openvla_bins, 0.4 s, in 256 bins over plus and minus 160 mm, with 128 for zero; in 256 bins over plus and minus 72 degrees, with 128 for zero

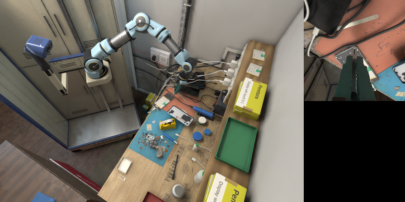R 165 -64 1135, -21 59 78, 12 81 -58, 7. Camera 970, -3 -58 -82

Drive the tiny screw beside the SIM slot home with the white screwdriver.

127 130 126 129 159 171 0
